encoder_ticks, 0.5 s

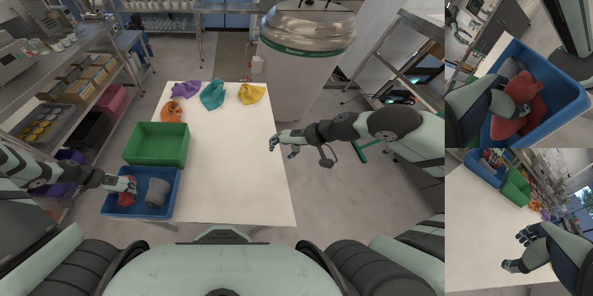R joints 118 73 78 129 58 -15 -84, 401 -204 973, 0 1 -100, 53 85 1, 50, tips 12 8 104, 18 71 105, 3 71 105, -11 71 102. L joints 140 37 -40 115 -33 -38 -125, 300 365 833, -1 1 -100, -4 100 1, 18, tips 14 -24 104, 17 -65 105, 3 -44 108, -11 -46 103. Torso joints 690. Base. Head 0 56. Camera 125 1 1411, 56 0 -83, 0 -100 0
3393,2882,2935,3511,2709,1873,1093,50,12,8,104,18,71,105,3,71,105,-11,71,102,3641,2465,1597,3358,1671,1615,626,18,14,-24,104,17,-65,105,3,-44,108,-11,-46,103,690,0,0,2048,2048,2685

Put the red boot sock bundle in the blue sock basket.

3392,2882,2935,3511,2709,1873,1093,50,12,8,104,18,71,105,3,71,105,-11,71,102,3629,2466,1608,3365,1673,1633,622,3,13,-36,100,17,-65,105,4,-34,103,-11,-46,102,690,0,0,2048,2048,2686
